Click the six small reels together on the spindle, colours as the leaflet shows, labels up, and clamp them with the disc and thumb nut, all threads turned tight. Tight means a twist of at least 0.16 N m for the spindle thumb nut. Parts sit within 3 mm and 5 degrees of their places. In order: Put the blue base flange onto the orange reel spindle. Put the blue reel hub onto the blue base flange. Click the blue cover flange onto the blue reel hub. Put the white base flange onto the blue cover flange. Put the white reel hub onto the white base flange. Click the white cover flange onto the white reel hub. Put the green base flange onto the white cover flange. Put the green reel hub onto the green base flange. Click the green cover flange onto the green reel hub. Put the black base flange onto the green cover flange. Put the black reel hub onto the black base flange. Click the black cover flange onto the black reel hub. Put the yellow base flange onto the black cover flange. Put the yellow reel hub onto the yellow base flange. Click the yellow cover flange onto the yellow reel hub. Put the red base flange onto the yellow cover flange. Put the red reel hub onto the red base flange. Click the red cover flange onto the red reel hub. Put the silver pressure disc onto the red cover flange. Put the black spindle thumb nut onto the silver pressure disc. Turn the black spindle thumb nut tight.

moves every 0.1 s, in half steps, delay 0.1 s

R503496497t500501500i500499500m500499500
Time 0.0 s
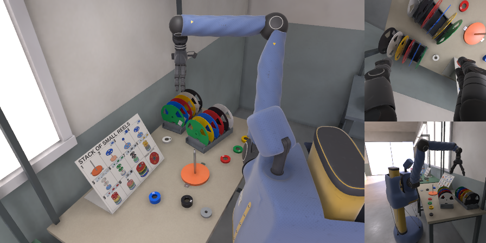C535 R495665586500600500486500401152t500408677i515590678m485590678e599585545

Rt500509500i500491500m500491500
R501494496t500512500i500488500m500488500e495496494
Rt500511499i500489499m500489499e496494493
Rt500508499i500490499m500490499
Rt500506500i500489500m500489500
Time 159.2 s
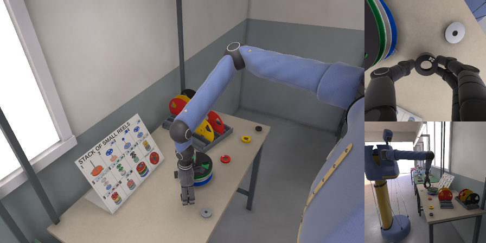C535 R495742451500600500514500401047t500465677i515535678m485535678e557608525

hold
hold
R501478498
R503458505e507468506
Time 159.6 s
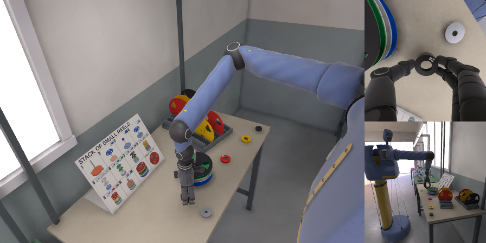C535 R495742451500600500514500401047t500465677i515535678m485535678e557608525

R507436525500504500500
R514422544501508498500
R518410564501512498500
R522406573501514498500
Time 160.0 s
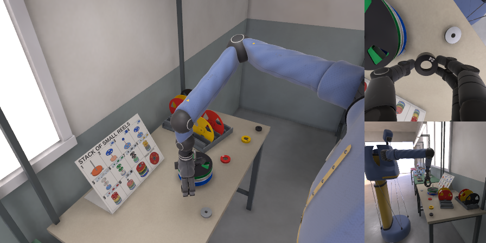C535 R497731456500600500511500401047t500465677i515535678m485535678e562599529

R520404579500514500500e576438539
R522404582502514499500
R522414586502516499500
R526428589501518498500e581458530
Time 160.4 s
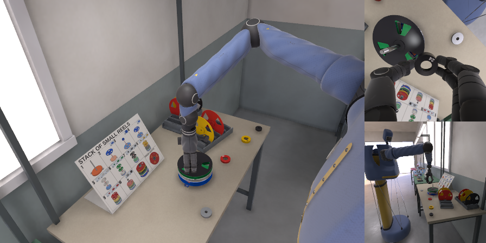C535 R501713471499600500502500400047t500465677i515535678m485535678e578586537

R525448585499516498500e569448521
R522472573501512498500e554456514
R515500548500508500500e534488510
R509524526
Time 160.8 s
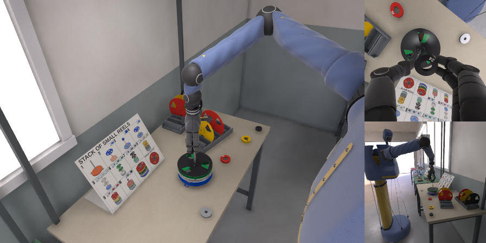C535 R506700491500600500490500401047t500465677i515535678m485535678e593576542

R504552507
R501574498
R499582496
R501580498
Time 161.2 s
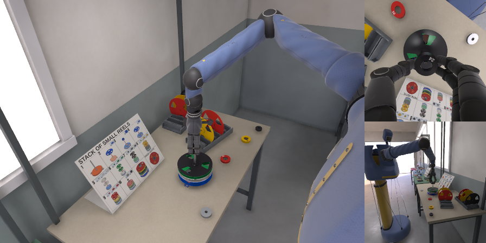C535 R507711495500600499488499401047t500465677i515535678m485535678e593582544

R502562499
R503544497
R501520496
hold
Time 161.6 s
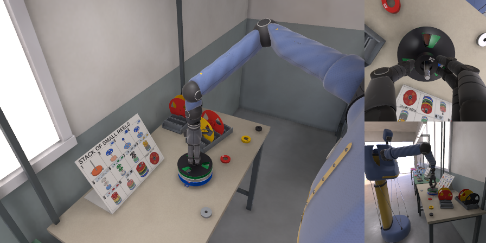C535 R507725495501600500488500401047t500465677i515535678m485535678e591591544

hold
hold
hold
R501504498t500521494i500484496m500484496
